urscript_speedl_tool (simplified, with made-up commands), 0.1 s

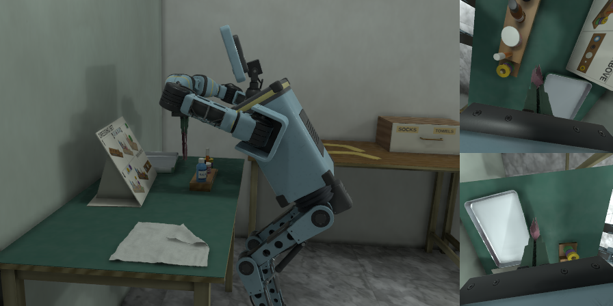R -212 334 2090, 1 100 0, 100 -1 6, 3. L -197 334 1875, 1 100 0, -100 1 -6, 2. Base. Camera 1316, 1 22 98, 100 -3 0

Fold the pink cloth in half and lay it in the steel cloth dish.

right: speedl(in_tool([0.186, 0.002, 0.123, 0.00, 0.00, 0.03]), a=5)
right: rq_move(242)
left: speedl(in_tool([-0.185, 0.008, 0.122, 0.01, 0.01, 0.07]), a=5)
left: rq_move(249)
set_base([0.000, 0.000, 0.00])
